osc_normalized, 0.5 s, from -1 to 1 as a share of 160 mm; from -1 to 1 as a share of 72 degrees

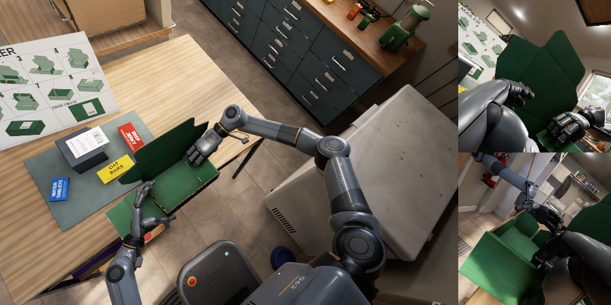R 550 -135 845, -3 32 -95, -12 94 32, 43, tips 17 17 124, 26 77 125, 6 78 124, -15 74 121. L 481 60 885, 7 -99 -9, -94 -4 -33, 96, tips 17 21 117, 30 -114 119, 6 -115 120, -19 -115 116. Base. Camera 310 90 1645, 23 -38 -89, -57 -80 20

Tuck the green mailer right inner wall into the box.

[0.003, -0.019, -0.064, -0.123, -0.012, -0.002, 0.34, 0.001, 0.030, 0.000, -0.003, -0.027, 0.004, 0.000, -0.026, 0.004, 0.002, -0.013, 0.000, 0.000, 0.000, 0.000, 0.000, 0.000, 0.000, -1.00, 0.000, -0.006, 0.005, 0.000, 0.000, 0.000, 0.000, 0.000, 0.000, -0.001, -0.002, -0.006, 0.000, 0.000, 0.000]
